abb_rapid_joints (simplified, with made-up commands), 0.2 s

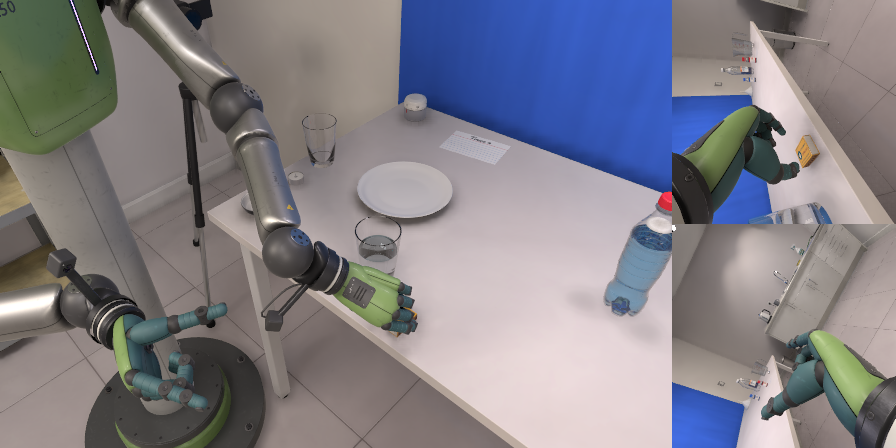R joints -4 34 -23 114 119 47 6, 551 -277 980, 92 37 13, 38 -92 -9, 72, tips 15 -12 123, 16 105 124, 6 43 74, -10 40 66, -22 39 60. L joints 52 -8 -69 44 -10 -68 30, 688 -6 809, 25 63 -73, -93 37 0, 32, tips 15 -15 124, 15 -79 125, 6 -43 75, -10 -40 66, -22 -39 60. Camera 839 -518 1448, -34 69 -64, 91 40 -5
T_ROB_R: MoveAbsJ [-4.2,34.3,-23.3,113.7,119.3,46.9,6.0], v10, fine, tool0;
T_ROB_R: g_MoveTo 71.7;
T_ROB_R: Set_thumb [15.1,-12.3,123.0];
T_ROB_R: Set_index [15.6,105.5,123.8];
T_ROB_R: Set_middle [5.9,43.4,74.1];
T_ROB_R: Set_ring [-10.2,40.2,66.0];
T_ROB_R: Set_little [-21.7,39.4,59.6];
T_ROB_L: MoveAbsJ [52.2,-8.5,-68.8,44.0,-9.7,-67.7,29.6], v10, fine, tool0;
T_ROB_L: g_MoveTo 31.6;
T_ROB_L: Set_thumb [15.1,-14.6,124.4];
T_ROB_L: Set_index [15.3,-79.1,125.1];
T_ROB_L: Set_middle [6.0,-43.4,74.5];
T_ROB_L: Set_ring [-10.1,-40.0,65.6];
T_ROB_L: Set_little [-21.5,-38.9,59.7];

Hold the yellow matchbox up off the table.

T_ROB_R: MoveAbsJ [-4.2,34.3,-23.3,113.7,119.3,46.9,5.9], v10, fine, tool0;
T_ROB_R: g_MoveTo 71.6;
T_ROB_R: Set_thumb [14.9,-12.0,123.1];
T_ROB_R: Set_index [15.7,105.6,124.2];
T_ROB_R: Set_middle [5.9,43.3,74.0];
T_ROB_R: Set_ring [-10.2,40.2,65.8];
T_ROB_R: Set_little [-20.9,38.7,60.5];
T_ROB_L: MoveAbsJ [52.6,-7.3,-70.7,44.8,-8.0,-67.6,30.6], v40, fine, tool0;
T_ROB_L: g_MoveTo 31.4;
T_ROB_L: Set_thumb [15.3,-14.7,124.9];
T_ROB_L: Set_index [15.5,-79.1,125.8];
T_ROB_L: Set_middle [5.9,-43.4,74.6];
T_ROB_L: Set_ring [-10.2,-40.0,65.6];
T_ROB_L: Set_little [-21.3,-38.9,59.9];
